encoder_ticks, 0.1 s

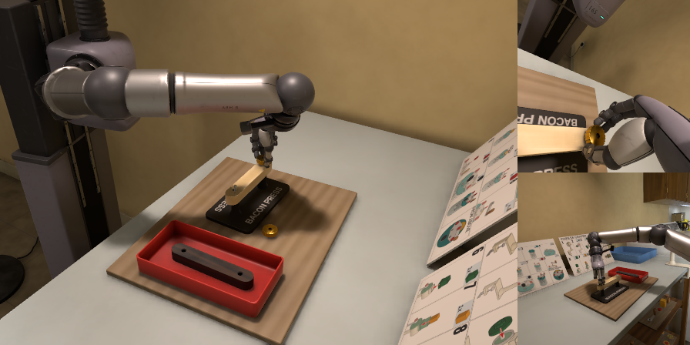R joints 116 39 62 68 -31 -95 -100, 500 -150 93, 0 -1 -100, -57 82 -1, 26, tips 13 19 104, 20 57 105, 5 58 105, -8 34 55. Torso joints 666. Base. Camera 682 -906 559, -21 81 -54, 97 26 3
3369,2489,2753,2821,1691,968,908,26,13,19,104,20,57,105,5,58,105,-8,34,55,666,0,0,2048

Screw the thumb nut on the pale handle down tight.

3469,2615,2680,3012,1669,1234,1242,8,14,30,102,20,56,104,5,53,103,-8,34,53,666,0,0,2048
